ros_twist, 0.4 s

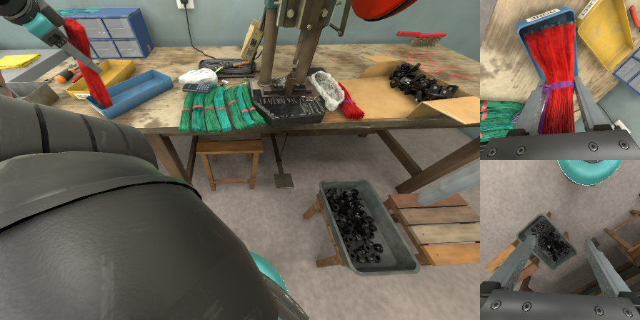R 317 -129 131, 0 0 -100, 0 100 0, 80. L 140 683 156, 39 35 -85, -1 93 38, 43. Camera 65 50 344, 44 41 -80, 68 -74 0

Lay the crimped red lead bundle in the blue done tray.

right_twist: {linear: {x: 0.000, y: 0.000, z: 0.000}, angular: {x: 0.00, y: 0.00, z: 0.00}}
right_gripper: {position: 0.080}
left_twist: {linear: {x: 0.116, y: 0.034, z: -0.042}, angular: {x: -0.13, y: 0.07, z: 0.02}}
left_gripper: {position: 0.034}
